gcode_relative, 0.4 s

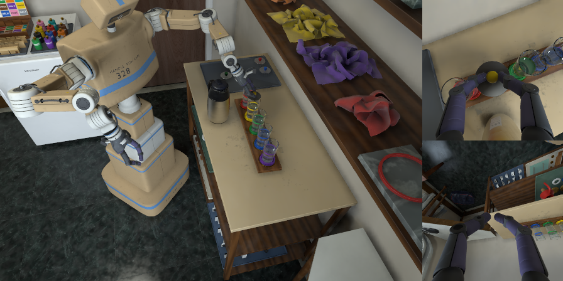R 465 -382 273, 41 14 -90, -33 94 0, 5, tips 0 -11 146, 0 10 147. L 623 301 190, 55 24 -80, 40 -92 0, 16, tips 0 16 146, 0 -16 146. Base. Camera 1044 -805 1205, -33 54 -77, 84 54 2

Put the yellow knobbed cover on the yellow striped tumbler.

T1 G91 G1 X0.2 Y-0.3 Z-0.2 A0.0 B0.0 C0.0 S4.7
T2 G91 G1 X6.4 Y-1.7 Z-20.1 A0.0 B0.0 C0.0 S1.3
